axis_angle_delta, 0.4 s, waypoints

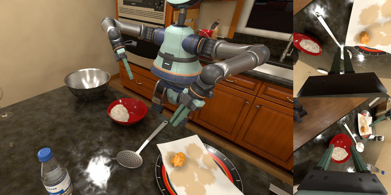R 471 2 193, 11 64 -76, 58 58 57, 54. L 556 332 140, 30 -30 -90, 30 93 -21, 8. Camera 1008 558 576, -64 -53 -55, -66 75 4

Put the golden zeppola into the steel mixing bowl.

right position: 0.0 0.0 -0.1; rotation: -0.60 0.27 -0.75 0.6
left position: 2.4 4.8 -3.7; rotation: 0.48 0.24 0.84 17.1; gripper: 6.1
